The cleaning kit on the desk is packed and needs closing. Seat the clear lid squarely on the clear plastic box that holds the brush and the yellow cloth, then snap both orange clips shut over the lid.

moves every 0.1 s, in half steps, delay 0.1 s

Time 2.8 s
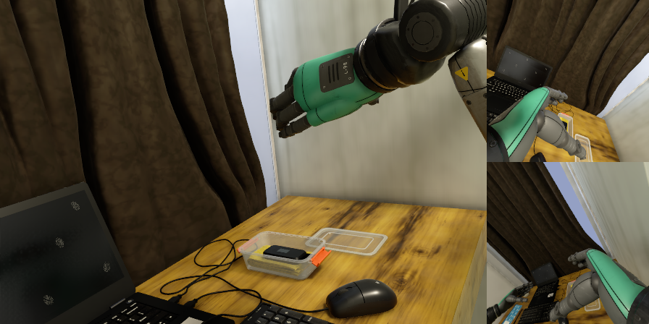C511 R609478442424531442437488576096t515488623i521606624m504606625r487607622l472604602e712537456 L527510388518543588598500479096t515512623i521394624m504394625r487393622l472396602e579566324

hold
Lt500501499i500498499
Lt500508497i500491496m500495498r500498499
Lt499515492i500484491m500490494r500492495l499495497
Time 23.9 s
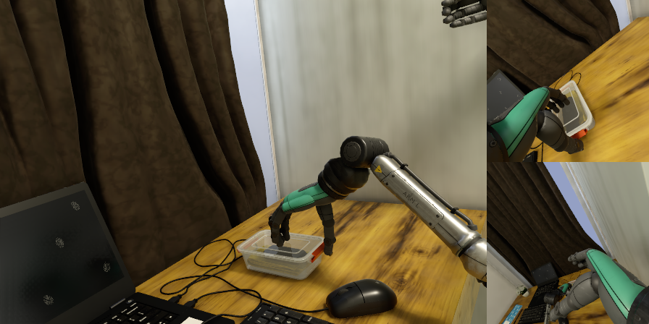C511 R610478442424531442437488576096t515488623i521606624m504606625r487607622l472604602e712537456 L519577429488599509582515444075t515501624i521412625m504410624r488417622l473415609e584573347

Lm500505501
hold
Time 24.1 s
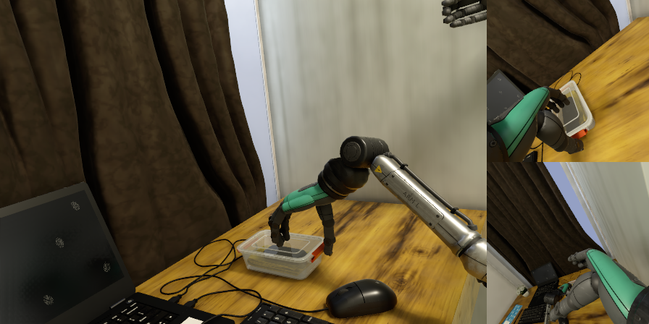C511 R610478442424531442437488576096t515488623i521606624m504606625r487607622l472604602e712537456 L519577429488599509581515444075t515501624i521413625m504410624r488417622l473415609e584573347

Lt500498500i500502500m500501501
Lt500493501i500504501m500502501
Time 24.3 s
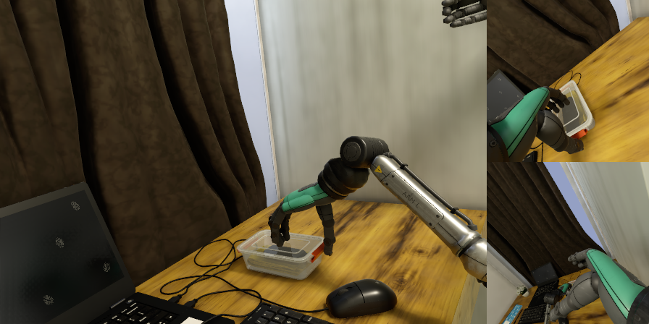C511 R610478442424531442437488576096t515488623i521606624m504606625r487607622l472604602e712537456 L518577429488599509581515444075t515501624i521413625m504410624r488417622l473415609e584573347

L500524500493500491500t500486501i500508501m500504501r500501500
L500526500492500488500t501477500i500514500m500507501
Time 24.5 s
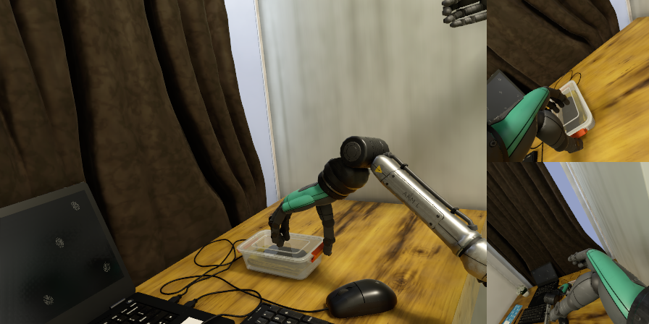C511 R610478442424531442437488576096t515488623i521606624m504606625r487607622l472604602e712537456 L519577429488599509581515444072t515498625i521412625m504409624r488417622l473415609e584573347

L497528501490500487500t501472498i500518499m500509500
L497528501490500487500
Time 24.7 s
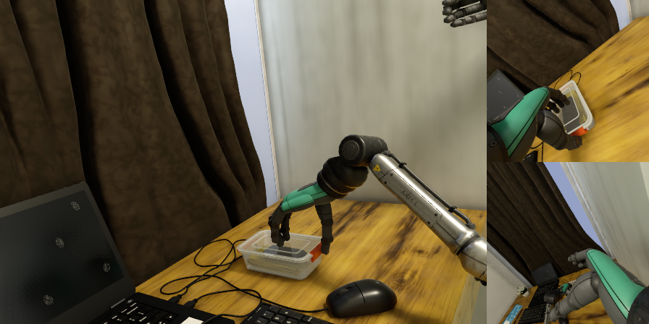C511 R610478442424531442437488576096t515488623i521606624m504606625r487607622l472604602e712537456 L519577429489599508582514444068t515495625i521412625m504410625r488417622l473415609e583573348

L497528501490502487500t501473497i500519499m500510500r500501500l500501500
L497528501490502487500
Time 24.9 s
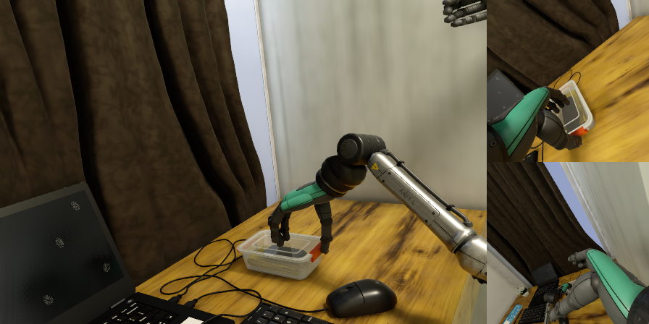C511 R610478442424531442437488576096t515488623i521606624m504606625r487607622l472604602e712537456 L518577429490599507582513444067t515494625i521413625m504410624r488418622l473415609e583573349

L500528500488500486500r500501500l500501500
L500528500t501474497m501510500
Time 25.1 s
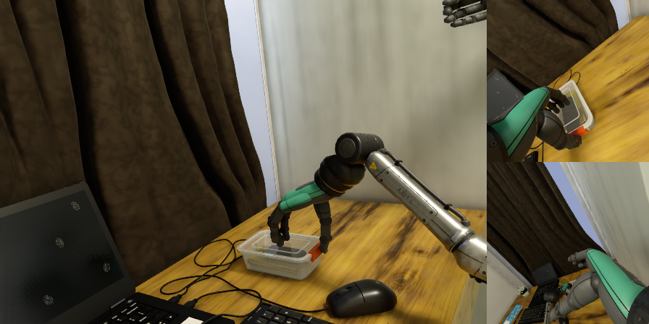C511 R610478442424531442437488576096t515488623i521606624m504606625r487607622l472604602e712537456 L518577429491599507582512443066t515493625i521413625m503410624r488418622l473416609e582573349

L500528500490500487500t501473497i500520499m501511500r500502500l500501500
Ll500502500
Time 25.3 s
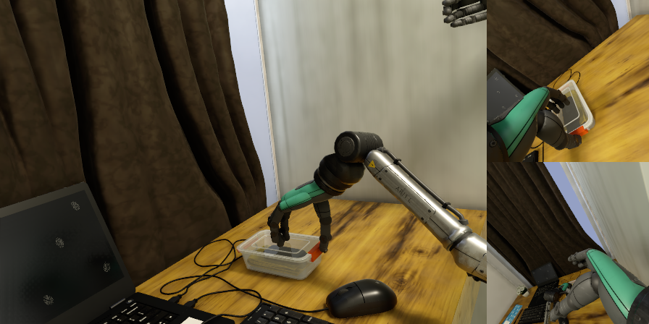C511 R610478442424531442437488576096t515488623i521606624m504606625r487607622l472604602e712537456 L518577429492599506582510444065t515492625i521413625m504412624r488419622l473417609e582572349

hold
Lt501474497i500520498
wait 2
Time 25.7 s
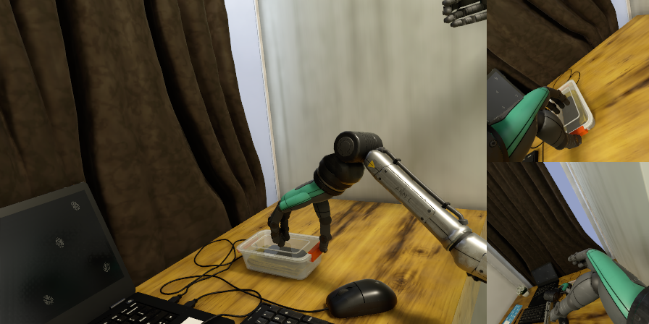C511 R610478442424531442437488576096t515488623i521606624m504606625r487607622l472604602e712537456 L518577429492599506582510444064t515492625i521413625m504413624r488420622l473419609e582572350

Lr500501500
Lt501476496i500518499m500509500r500503500l500503500
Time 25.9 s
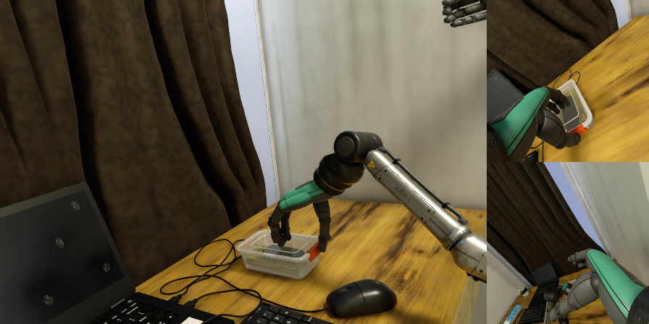C511 R610478442424531442437488576096t515488623i521606624m504606625r487607622l472604602e712537456 L518577429492599506582510443057t515489625i521417625m504415624r488420622l473419609e581572350

Lt500503499i500498501m500500501r500495500l500495500
Li500497501
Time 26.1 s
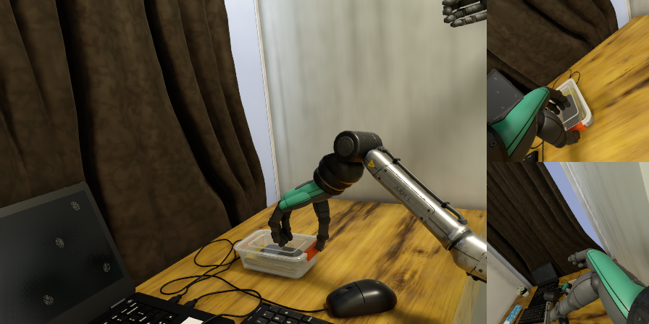C511 R610478442424531442437488576096t515488623i521606624m504606625r487607622l472604602e712537456 L518577429492599506582510443049t515484625i521420625m504419624r488422622l473420609e581572350

L502526496t500514499i500490501m499490502r500490500l500491499
L504522495t500515499i500482500m499484501r500488500l500490498
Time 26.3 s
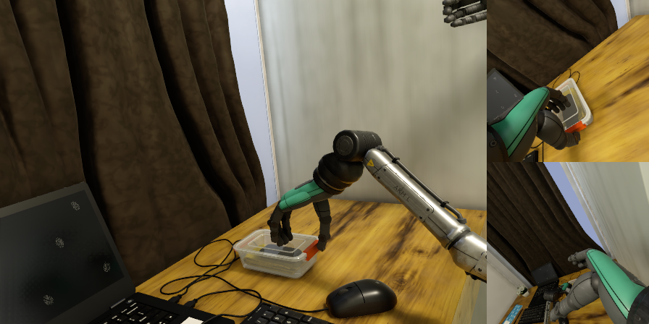C511 R610478442424531442437488576096t515488623i521606624m504606625r487607622l472604602e712537456 L519576429493600506582509443053t515487624i521419625m504418624r488417622l472415609e581572350

L505516493t500513500i500483500m499480501r500488500l500490497
L506506496i501483498m500484500l500493497
